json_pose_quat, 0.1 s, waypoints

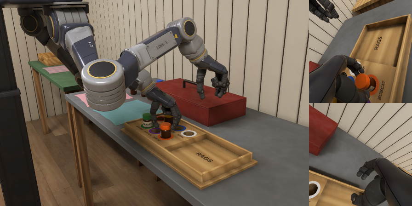R 452 -420 204, 0 0 -100, 98 -20 0, 42, tips 15 18 124, 24 75 125, 6 76 125, -10 40 66, -21 39 60. L 359 -290 77, 0 0 -100, -74 68 -1, 43, tips 15 -18 124, 24 -76 125, 7 -75 125, -10 -40 65, -22 -40 59. Base. Camera -177 -1068 474, 51 80 -32, 84 -55 -4
{"right": {"position": [0.452, -0.420, 0.204], "rotation": [0.001, -0.774, -0.633, -0.002], "gripper": 0.042, "thumb": [0.015, 0.018, 0.124], "index": [0.024, 0.075, 0.125], "middle": [0.006, 0.076, 0.125], "ring": [-0.010, 0.040, 0.066], "little": [-0.021, 0.039, 0.060]}, "left": {"position": [0.359, -0.290, 0.077], "rotation": [0.001, -0.403, 0.915, -0.003], "gripper": 0.043, "thumb": [0.015, -0.018, 0.124], "index": [0.024, -0.076, 0.125], "middle": [0.007, -0.075, 0.125], "ring": [-0.010, -0.040, 0.065], "little": [-0.022, -0.040, 0.059]}, "base": [0.000, 0.000, 0.000]}

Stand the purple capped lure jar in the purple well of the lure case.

{"right": {"rotation": [0.003, -0.773, -0.634, -0.002], "gripper": 0.043, "index": [0.024, 0.076, 0.125], "ring": [-0.010, 0.040, 0.065], "little": [-0.022, 0.039, 0.059]}, "left": {"position": [0.359, -0.290, 0.081], "gripper": 0.044, "thumb": [0.015, -0.017, 0.124], "index": [0.024, -0.078, 0.125], "middle": [0.007, -0.077, 0.125], "ring": [-0.010, -0.040, 0.066], "little": [-0.021, -0.039, 0.059]}}
